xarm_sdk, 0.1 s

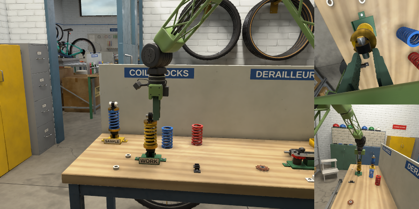R 784 152 169, 0 0 -100, 67 -74 0, 26. Base. Camera 86 773 429, 73 -65 -21, -67 -75 0
arm.set_servo_cartesian([784.1, 152.4, 168.5, -179.9, -0.3, 42.0])
arm.set_gripper_position(215)
base.move(0.0, 0.0, 0.0)

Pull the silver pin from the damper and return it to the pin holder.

arm.set_servo_cartesian([784.2, 152.4, 168.3, -179.9, -0.3, 42.0])
arm.set_gripper_position(51)
base.move(0.1, 0.1, 0.0)
